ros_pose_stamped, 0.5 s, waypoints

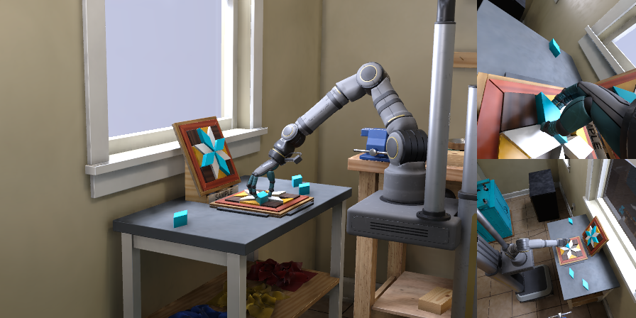R 516 49 49, 2 0 -100, 71 70 1, 35, tips 13 15 105, 19 62 106, 4 62 105. Base. Camera -437 1891 527, 49 -86 -17, -87 -49 1
pose: {position: {x: 0.5157, y: 0.0486, z: 0.0494}, orientation: {x: 0.388, y: 0.922, z: 0.001, w: 0.008}}
gripper: {position: 0.0348}
thumb: {thumb_x: 0.0130, thumb_y: 0.0147, thumb_z: 0.1052}
index: {index_x: 0.0186, index_y: 0.0619, index_z: 0.1060}
middle: {middle_x: 0.0037, middle_y: 0.0624, middle_z: 0.1051}
base: {forward: 0.0000, left: 0.0000, turn_left: 0.000}

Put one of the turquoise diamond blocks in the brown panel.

pose: {position: {x: 0.5154, y: 0.0498, z: 0.0463}, orientation: {x: 0.384, y: 0.923, z: -0.001, w: 0.012}}
gripper: {position: 0.0199}
thumb: {thumb_x: 0.0140, thumb_y: 0.0198, thumb_z: 0.1042}
index: {index_x: 0.0176, index_y: 0.0589, index_z: 0.1050}
middle: {middle_x: 0.0037, middle_y: 0.0613, middle_z: 0.1051}
base: {forward: -0.0001, left: 0.0000, turn_left: 0.000}
